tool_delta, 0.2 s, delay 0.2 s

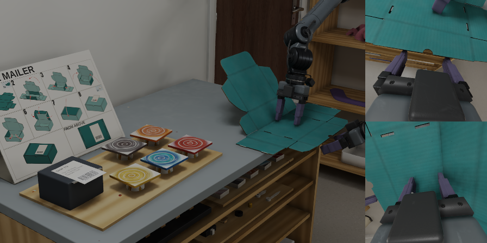R 362 690 1808, -16 97 -20, -79 0 61, 59. L 490 734 1694, -65 56 51, 61 0 79, 94. Base. Camera 1548, 0 36 93, 100 -1 0

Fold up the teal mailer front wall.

R497500506500500500500 L518500495 B500500500
